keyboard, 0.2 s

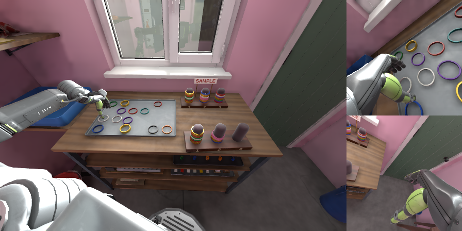R 521 154 163, 0 100 0, 39 0 92, 96, tips 15 -12 123, 21 106 124, 4 106 125, -13 107 122, -28 104 102. L -386 433 499, 1 100 -1, 7 -1 -100, 74, tips 15 -2 125, 21 -91 126, 4 -91 125, -13 -92 122, -28 -93 108. Base. Head 23 43. Camera 511, 0 68 73, 100 0 0

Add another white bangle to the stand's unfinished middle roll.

L> a28 f22 w7
